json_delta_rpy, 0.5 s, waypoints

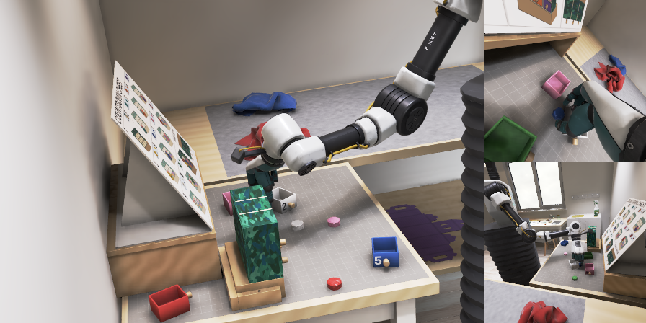R 437 -473 33, 0 0 -100, -26 -96 0, 21, tips 15 22 125, 15 72 126, 7 43 74, -10 40 66, -21 39 60. Base. Camera 1398 637 772, -58 -71 -40, -74 67 -11

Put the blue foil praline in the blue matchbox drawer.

{"arm": {"position": {"x": -0.4, "y": -0.4, "z": -15.5}, "rotation": {"roll": -0.1, "pitch": -0.1, "yaw": 0.0}, "thumb": {"thumb_x": 0.2, "thumb_y": -0.1, "thumb_z": 0.0}, "index": {"index_x": 0.1, "index_y": -0.1, "index_z": 0.0}, "middle": {"middle_x": 0.0, "middle_y": -0.1, "middle_z": 0.0}, "little": {"little_x": 0.3, "little_y": -0.1, "little_z": -0.3}}, "base": {"forward": 0.1, "left": -0.2, "turn_left": 0.0}}
